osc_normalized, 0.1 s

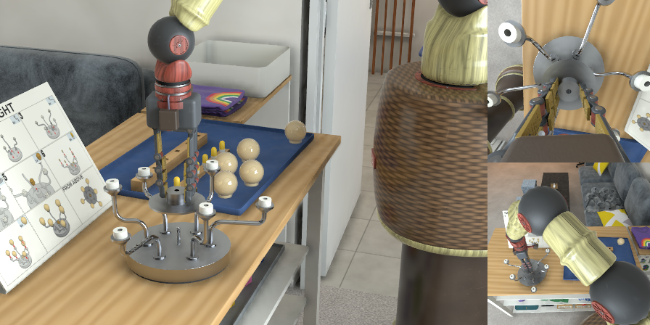R 604 285 1010, -1 -1 -100, 99 -12 -1, 36. Base. Camera 436 1673 1602, 3 -93 -36, -100 -3 0

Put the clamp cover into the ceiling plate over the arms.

[0.000, -0.003, -0.060, 0.000, 0.000, 0.000, 0.63, 0.000, 0.000, 0.000]
